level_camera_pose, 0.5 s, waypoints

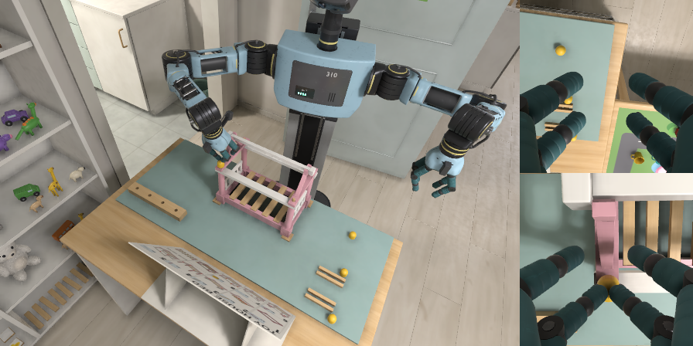R -84 721 735, 16 94 30, 86 1 -51, 32, tips 19 -24 131, 19 24 131, -19 10 132, -19 -7 132. L 493 642 557, 0 100 0, 92 0 -40, 34, tips 18 25 131, 19 -25 131, -19 -25 131, -19 25 131. Base. Camera 961, 4 74 67, 100 -5 0
R479680434516594530586501449032t500500500i500500500m500500500r500500500 L623661389500600500592500460034t500500500i500500500m500500500r500500500 B500500500

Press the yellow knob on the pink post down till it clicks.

R468666435510598519593498464038t500496500i500503500m500516500r500481499 L614672392500600500592500460034r500499500
